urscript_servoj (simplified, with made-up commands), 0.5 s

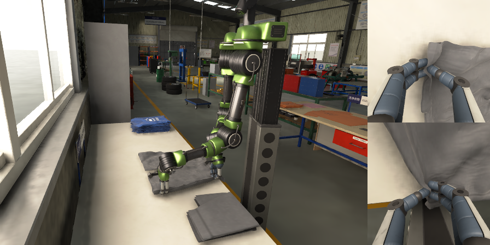R joints -71 -10 94 24 -60 132, 167 109 20, 4 -11 -99, 35 -93 12, 0, tips 0 -6 142, 12 7 145, -12 6 144. L joints 23 2 79 47 -87 81, 469 279 22, 4 -11 -99, 32 -94 12, 0, tips 0 5 141, 12 -9 145, -12 -8 144. Torso joints 758. Base. Camera 366 1430 746, 0 -96 -28, -100 -1 3
right: servoj([-1.2321, -0.1826, 1.6469, 0.4216, -1.0410, 2.2999])
right: rq_move(255)
right: set_thumb([0.000, -0.006, 0.142])
right: set_index([0.012, 0.007, 0.145])
right: set_middle([-0.012, 0.006, 0.144])
left: servoj([0.3958, 0.0413, 1.3753, 0.8154, -1.5113, 1.4114])
left: rq_move(255)
left: set_thumb([0.000, 0.005, 0.141])
left: set_index([0.012, -0.009, 0.145])
left: set_middle([-0.012, -0.008, 0.144])
set_torso([0.758])
set_base([0.000, 0.000, 0.0000])

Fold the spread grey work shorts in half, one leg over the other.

right: servoj([-1.2005, -0.2252, 1.7649, 0.4489, -1.0978, 2.2884])
right: set_thumb([0.000, 0.016, 0.128])
right: set_index([0.012, -0.012, 0.135])
right: set_middle([-0.012, -0.012, 0.134])
left: servoj([0.3411, -0.0059, 1.5695, 0.7808, -1.5431, 1.5391])
left: set_thumb([0.000, -0.015, 0.129])
left: set_index([0.012, 0.010, 0.135])
left: set_middle([-0.012, 0.010, 0.135])
